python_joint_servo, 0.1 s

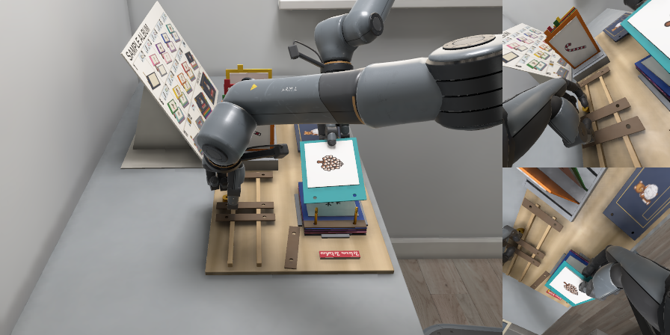R joints 80 66 -98 115 112 -37 134, 497 -43 112, -8 94 -34, 1 -34 -94, 0, tips 17 39 123, 24 56 124, 6 54 124, -14 42 57. L joints 73 30 -83 51 121 -45 -55, 682 54 35, 0 0 -100, -29 96 0, 11, tips 17 -27 108, 26 -66 109, 6 -43 75, -13 -40 66. Torso joints 671. Base. Camera 551 816 582, 10 -84 -53, -99 -11 -1
right.servo_j([1.396, 1.151, -1.709, 2.012, 1.947, -0.647, 2.334])
right.gripper.move(0.000)
right.move_thumb(0.017, 0.039, 0.123)
right.move_index(0.024, 0.056, 0.124)
right.move_middle(0.006, 0.054, 0.124)
right.move_ring(-0.014, 0.042, 0.057)
left.servo_j([1.270, 0.518, -1.455, 0.897, 2.103, -0.782, -0.952])
left.gripper.move(0.011)
left.move_thumb(0.017, -0.027, 0.108)
left.move_index(0.026, -0.066, 0.109)
left.move_middle(0.006, -0.043, 0.075)
left.move_ring(-0.013, -0.040, 0.066)
torso.move(0.671)
base.move(0.000, 0.000, 0.000)

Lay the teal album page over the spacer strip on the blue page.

right.servo_j([1.394, 1.135, -1.720, 2.011, 1.925, -0.630, 2.355])
right.move_thumb(0.020, 0.057, 0.117)
right.move_index(0.023, 0.047, 0.121)
right.move_middle(0.006, 0.046, 0.120)
right.move_ring(-0.013, 0.043, 0.057)
left.servo_j([1.271, 0.519, -1.456, 0.900, 2.103, -0.781, -0.950])
left.gripper.move(0.012)
left.move_thumb(0.017, -0.027, 0.107)
left.move_middle(0.006, -0.044, 0.074)
